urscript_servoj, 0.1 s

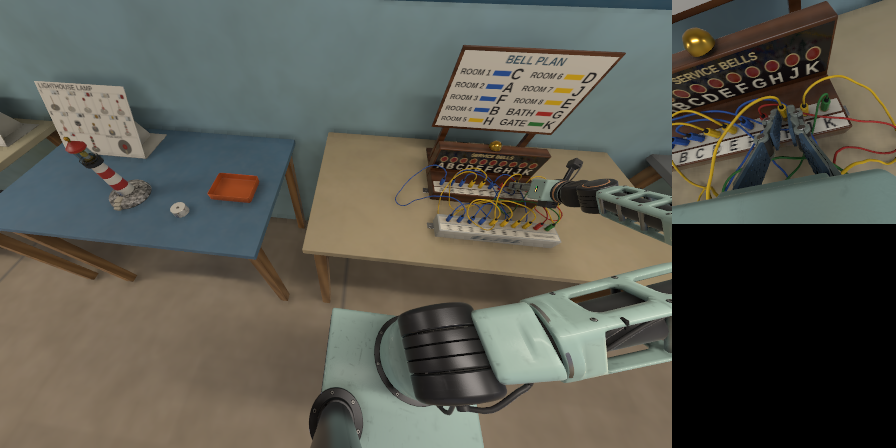R joints 77 68 48 80 -5 15 120, 622 -436 85, 74 0 -67, 0 -100 -1, 13. Torso joints 404. Base. Camera -10 144 687, 54 7 -84, 13 -99 0
servoj([1.3453, 1.1917, 0.8362, 1.4048, -0.0882, 0.2659, 2.0898])
rq_move(232)
set_torso([0.404])
set_base([0.000, 0.000, 0.0000])

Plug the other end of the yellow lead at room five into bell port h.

servoj([1.3406, 1.1998, 0.8331, 1.4004, -0.0884, 0.2605, 2.0870])
rq_move(255)
